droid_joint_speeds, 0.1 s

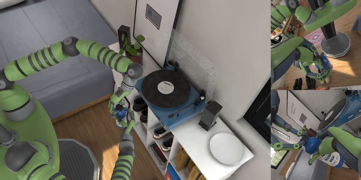R joints -113 -68 -132 119 -122 -29 102, 527 -133 99, -15 99 -9, 99 15 0, 64, tips 15 2 146, 22 80 145, 5 81 145. L joints -8 78 61 63 -41 99 -103, 542 -143 168, 5 3 -100, 98 17 5, 36, tips 23 -15 147, 23 -68 144, 5 -64 144. Torso joints 478. Camera 317 -763 1158, 28 54 -79, 87 -49 -3

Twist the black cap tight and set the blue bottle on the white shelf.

[0.00, 0.00, 0.00, 0.00, 0.00, 0.00, 0.00, 0.59, 0.000, 0.000, 0.000, 0.000, 0.000, 0.000, 0.000, 0.000, 0.000, 0.01, 0.00, 0.00, 0.03, 0.00, -0.02, 0.01, 0.67, 0.003, 0.022, -0.002, 0.000, -0.024, 0.003, 0.000, 0.000, 0.000, 0.000]
